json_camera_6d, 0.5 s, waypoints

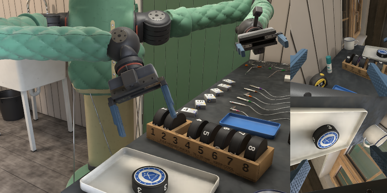R 3 56 652, 29 88 -38, 92 -36 -14, 110. L 351 -144 879, -12 44 -89, -96 19 23, 110. Camera 397, 0 -94 -34
{"right": {"position": [0.003, 0.056, 0.652], "rotation": [0.263, 0.307, 0.915, 0.921, -0.361, -0.144], "gripper": 0.110}, "left": {"position": [0.351, -0.144, 0.879], "rotation": [-0.269, -0.878, -0.395, -0.955, 0.191, 0.226], "gripper": 0.110}}

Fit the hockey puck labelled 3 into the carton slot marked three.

{"right": {"position": [-0.003, 0.131, 0.649], "rotation": [-0.205, 0.459, 0.864, 0.953, -0.109, 0.284], "gripper": 0.110}, "left": {"position": [0.352, -0.143, 0.879], "rotation": [-0.270, -0.878, -0.395, -0.955, 0.192, 0.226], "gripper": 0.110}}
